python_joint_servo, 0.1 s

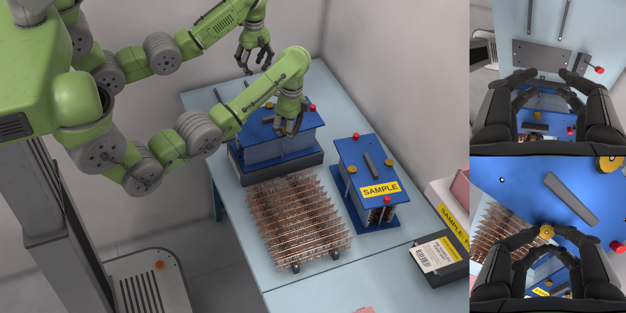R joints -16 26 54 31 123 144 99, 605 -46 197, 0 0 -100, 77 64 0, 17, tips 18 -18 146, 18 15 146, -18 4 145, -18 -5 145. L joints 3 21 62 35 106 165 -68, 600 220 236, 0 -1 -100, 99 16 0, 32, tips 19 24 147, 18 -24 146, -18 -24 146, -18 23 147. Torso joints 791. Base. Camera 147 -971 1278, 20 62 -76, 94 -33 -3
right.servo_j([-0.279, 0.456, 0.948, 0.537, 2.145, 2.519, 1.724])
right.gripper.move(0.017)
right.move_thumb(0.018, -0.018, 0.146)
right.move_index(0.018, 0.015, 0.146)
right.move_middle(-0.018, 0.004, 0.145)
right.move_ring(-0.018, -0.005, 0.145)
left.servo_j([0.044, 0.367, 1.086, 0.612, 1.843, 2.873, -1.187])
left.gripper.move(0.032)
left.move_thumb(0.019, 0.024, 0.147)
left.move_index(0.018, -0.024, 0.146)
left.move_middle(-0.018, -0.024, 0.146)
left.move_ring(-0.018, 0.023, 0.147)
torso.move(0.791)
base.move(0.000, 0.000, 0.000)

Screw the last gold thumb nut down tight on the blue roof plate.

right.servo_j([-0.278, 0.463, 0.944, 0.533, 2.143, 2.516, 1.722])
right.gripper.move(0.002)
right.move_thumb(0.018, 0.006, 0.133)
right.move_index(0.018, -0.018, 0.126)
right.move_middle(-0.018, -0.027, 0.123)
right.move_ring(-0.018, 0.026, 0.123)
left.servo_j([0.043, 0.369, 1.083, 0.613, 1.843, 2.872, -1.186])
left.move_thumb(0.019, 0.025, 0.146)
left.move_ring(-0.018, 0.023, 0.146)
